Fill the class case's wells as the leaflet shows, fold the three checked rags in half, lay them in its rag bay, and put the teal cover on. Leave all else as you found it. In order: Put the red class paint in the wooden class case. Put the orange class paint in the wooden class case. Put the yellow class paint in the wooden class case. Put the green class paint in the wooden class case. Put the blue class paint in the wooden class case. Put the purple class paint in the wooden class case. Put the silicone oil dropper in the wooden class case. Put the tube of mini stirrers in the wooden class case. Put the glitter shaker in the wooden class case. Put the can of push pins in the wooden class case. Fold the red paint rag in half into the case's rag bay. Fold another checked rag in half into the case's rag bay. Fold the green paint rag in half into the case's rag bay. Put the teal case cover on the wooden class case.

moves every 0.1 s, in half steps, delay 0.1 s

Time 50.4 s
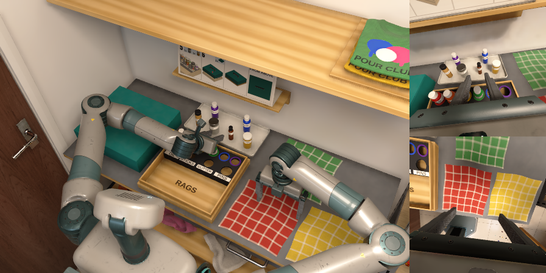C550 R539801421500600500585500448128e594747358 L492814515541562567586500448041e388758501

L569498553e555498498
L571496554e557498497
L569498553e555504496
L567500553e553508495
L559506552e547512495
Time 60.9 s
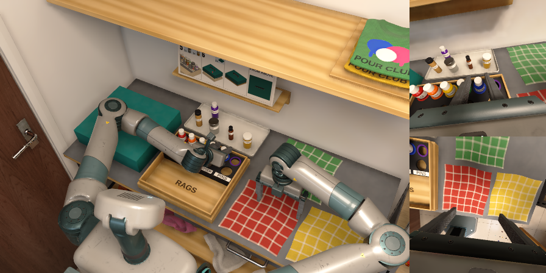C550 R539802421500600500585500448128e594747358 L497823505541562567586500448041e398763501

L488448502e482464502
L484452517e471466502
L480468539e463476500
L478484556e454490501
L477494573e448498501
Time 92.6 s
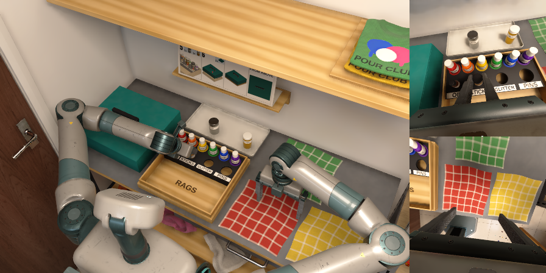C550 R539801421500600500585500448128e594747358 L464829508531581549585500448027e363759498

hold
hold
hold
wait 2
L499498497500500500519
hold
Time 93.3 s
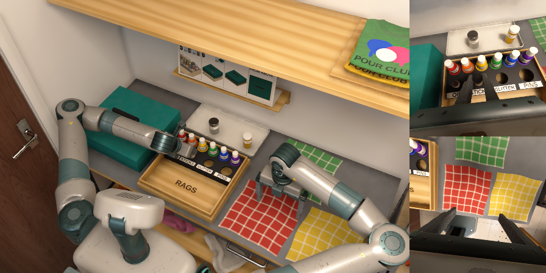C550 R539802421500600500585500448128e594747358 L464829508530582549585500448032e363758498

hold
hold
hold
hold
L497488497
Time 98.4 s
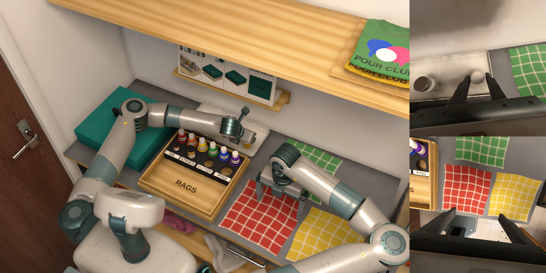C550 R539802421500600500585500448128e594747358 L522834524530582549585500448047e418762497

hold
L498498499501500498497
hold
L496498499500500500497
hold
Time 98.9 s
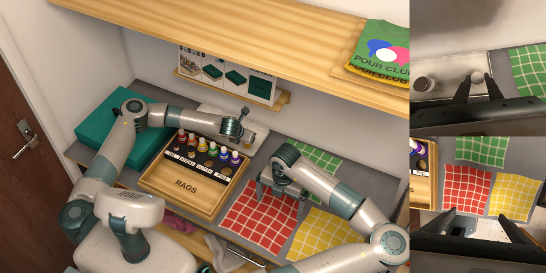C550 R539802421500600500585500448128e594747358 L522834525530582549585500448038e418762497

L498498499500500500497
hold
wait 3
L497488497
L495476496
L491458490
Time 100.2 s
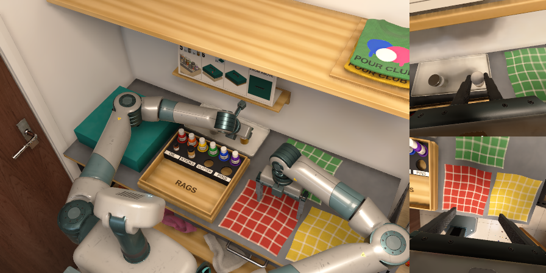C550 R539802421500600500585500448128e594747358 L517818519530582549585500448037e413752498

L458430464
L450440463
L438460460
L428476459
L420490457
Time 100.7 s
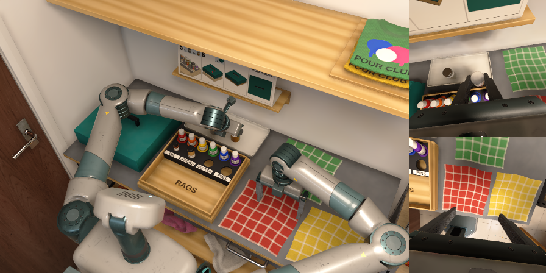C550 R539802421500600500585500448128e594747358 L504806510530582549585500448037e403745499

L418496457e440490504
L419498459
L423500461
L429502463
L438506467
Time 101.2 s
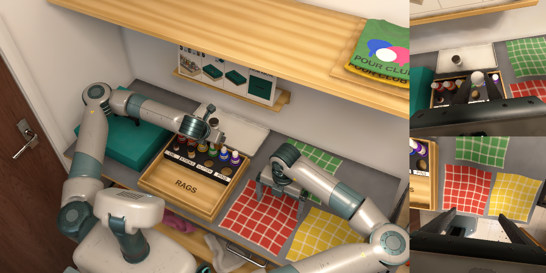C550 R539802421500600500585500448128e594747358 L488806502530582549585500448037e389744500

L451518472
L461534478
L474550485
L487558490
L495554496e507532503
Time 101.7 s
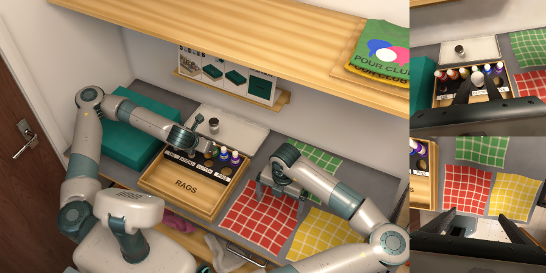C550 R539802421500600500585500448128e594747358 L481814498530582549585500448037e384749500

L499546497
L499534497
L497524497
L499512497
hold
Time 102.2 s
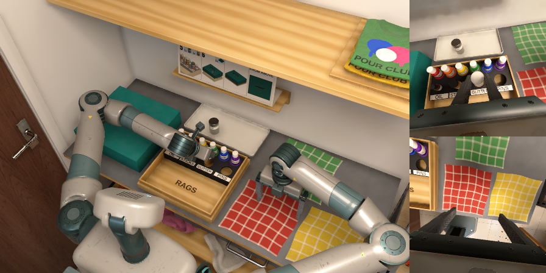C550 R539802421500600500585500448128e594747358 L481822498530582549585500448037e385754501

hold
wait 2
L498502499
L498508499
L497512497
L497512497
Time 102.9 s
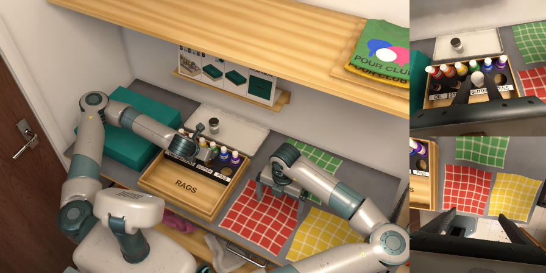C550 R539802421500600500585500448128e594747358 L481824498530582549585500448037e385755501

L499510497
L498510499
L498512499
L498512499
L499512497
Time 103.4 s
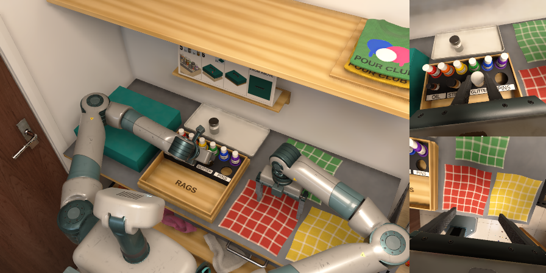C550 R539802421500600500585500448128e594747358 L481827498530582549585500448037e385757501

L499512497
L499512497
L498512499
L498510499
L498510499
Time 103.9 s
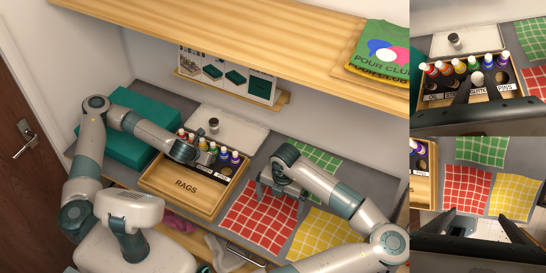C550 R539802421500600500585500448128e594747358 L481830498530582549585500448037e385759501

L499512497
L499512497e502504501
L499512497
L498512499
L498512499
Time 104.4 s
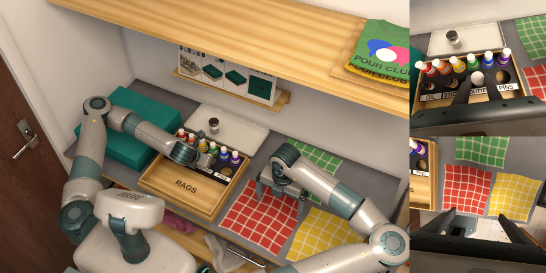C550 R539802421500600500585500448128e594747358 L481833497530582549585500448037e386760501

L498510499
L498498499
hold
hold
hold
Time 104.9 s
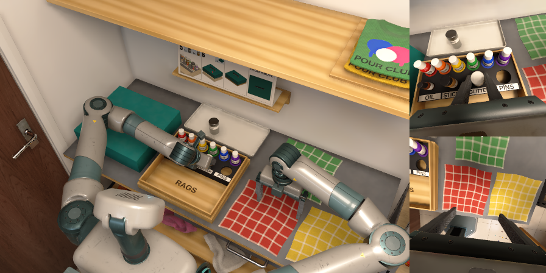C550 R539802421500600500585500448128e594747358 L481833498530582549585500448037e386761501

hold
hold
L499498497500500500519
hold
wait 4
L497488497
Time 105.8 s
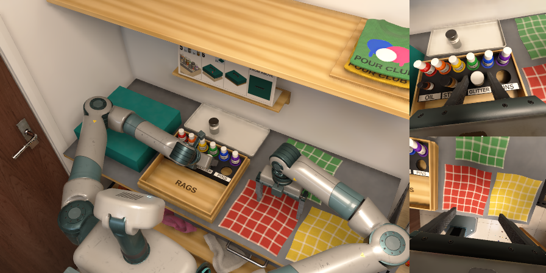C550 R539802421500600500585500448128e594747358 L481833497530582549585500448056e386761501

L495476496
L494456493
L493442491
L493432491
L493432495e491454496
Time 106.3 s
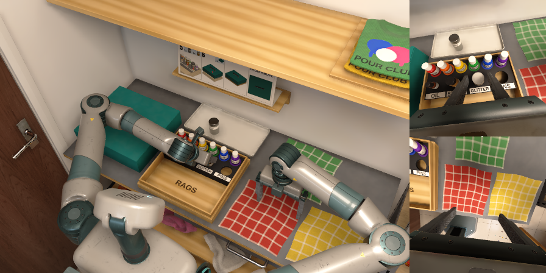C550 R539802421500600500585500448128e594747358 L480824496530582549585500448056e385756501

L495444513
L499460534500500500503
L500478558
L502488576
L502496587
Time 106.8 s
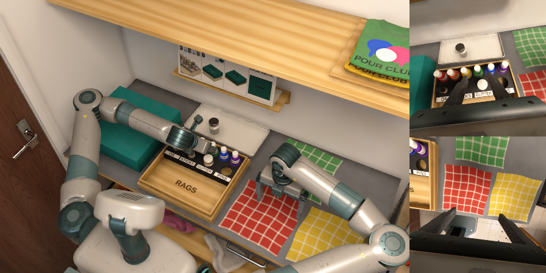C550 R539801421500600500585500448128e594747358 L480816505530582549585500448059e380751500

L504498592e481504499
L505498597e487504499
L505498597502500501503e494500500
L505500590
L505500584
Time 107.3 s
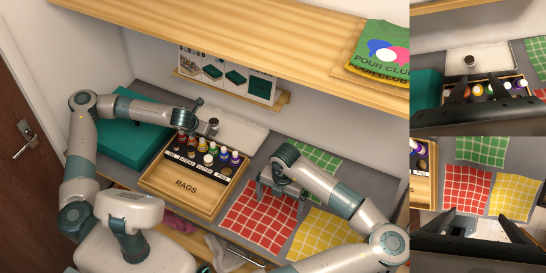C550 R539802421500600500585500448128e594747358 L481816526529582548585500448062e377751500

L507510574
L508522566
L513540553
L517552543
L519554533e526534504
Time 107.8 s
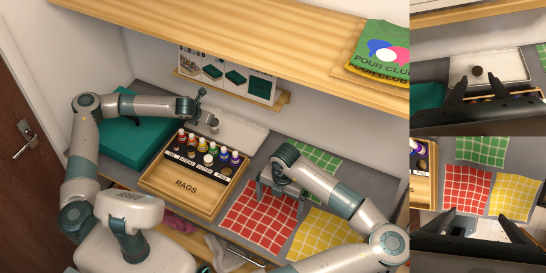C550 R539801421500600500585500448128e594747358 L484823541529582548585500448062e380756500

L516552530e529528503
L516544526
L513538522
L510526517
L507518509
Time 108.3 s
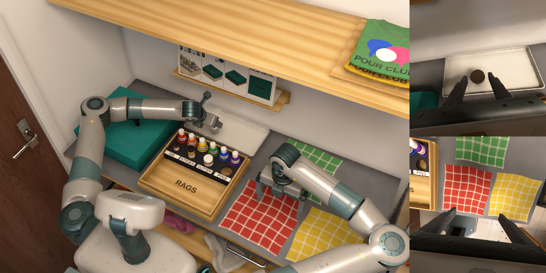C550 R539801421500600500585500448128e594748358 L487833547529582549585500448062e385761501

L502510505
hold
L500500500
hold
hold
L499498497501500498497
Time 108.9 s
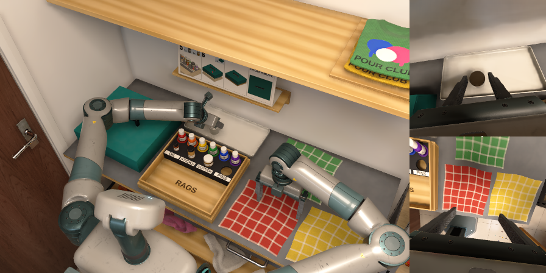C550 R539802421500600500585500448128e594748358 L488834547529582549585500448062e385762501

hold
L496498499500500500497
hold
L498496499500500500497
hold
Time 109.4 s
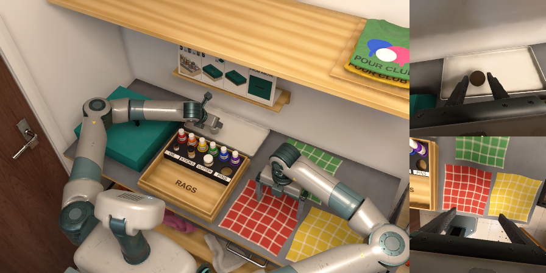C550 R539802421500600500585500448128e594748358 L488834547530582549585500448053e385762501

L501498498500500500497
L499498497
L499498497500500500497
hold
L498498499500500500497
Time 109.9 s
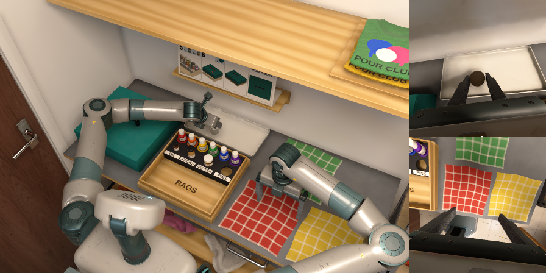C550 R539802421500600500585500448128e594748358 L488834547530582549585500448047e385762501

hold
L499498497500500500497
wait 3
L499488497
L498476495
L496456488
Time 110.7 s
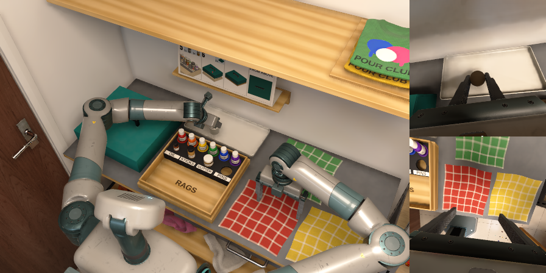C550 R539802421500600500585500448128e594748358 L488834547530582549585500448043e385762501

L494442476
L493428463
L492420454e493458497
L492418450e489452496
L495420447e493454495
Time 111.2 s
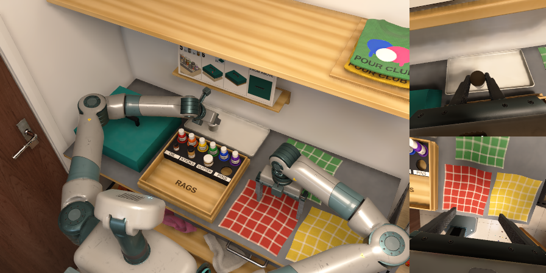C550 R539801421500600500585500448128e594748358 L487820541530582549585500448043e382754500

L498430439e500460496
L503444432e506466496
L511464423
L518480417
L523492410
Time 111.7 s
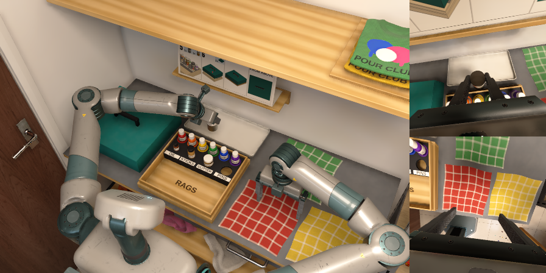C550 R539802421500600500585500448128e594748358 L488807526530582549585500448043e383746500

L524496406
L524496406
L524496406e553488497
L524498408e558488495
L523500410e561490494
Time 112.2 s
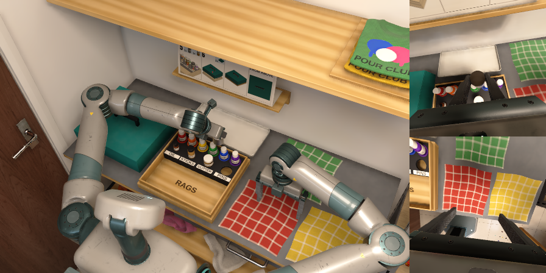C550 R539801421500600500585500448128e594748358 L493807506530582549585500448043e394744499

L520502418e556494494
L518504428e550494494
L513516441
L510530452
L506546468
